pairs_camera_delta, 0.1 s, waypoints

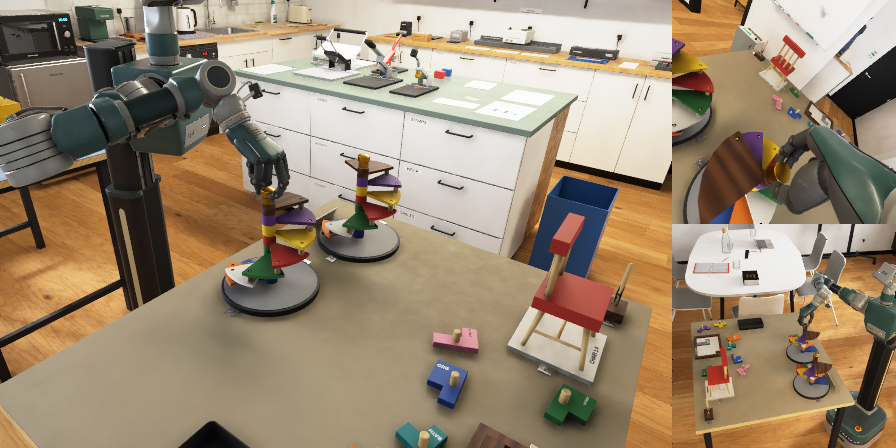R -137 -67 934, -4 88 47, 87 26 -41, 21, tips 15 29 124, 24 66 125, 6 65 125, -10 40 62, -21 39 56. Base. Camera 623, 4 -88 -48

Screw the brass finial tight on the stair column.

position x=+1 y=+0 z=+0 rotation rx=-1.0 ry=+25.0 rz=+13.6 grip=-15 thumb thumb_x=+5 thumb_y=+35 thumb_z=-16 index index_x=-3 index_y=-19 index_z=-7 middle middle_x=-1 middle_y=-18 middle_z=-8 ring ring_x=+0 ring_y=+0 ring_z=-3 little little_x=+0 little_y=+0 little_z=-2 | base forward=+1 left=+0 turn_left=+0.0
